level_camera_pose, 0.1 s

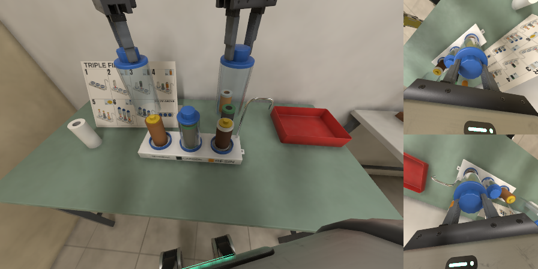R 84 100 344, 0 100 0, -82 0 -57, 46. L -176 108 361, 0 100 0, -58 1 81, 47. Base. Head -12 48. Camera 490, 0 74 67, 100 0 0
R521525336500600500418500443046 L456527340500600500442501581047 B500500500 E500500

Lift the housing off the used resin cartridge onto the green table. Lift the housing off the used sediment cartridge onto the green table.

R523513335500600500414500449037 L455523333500600500462501593037
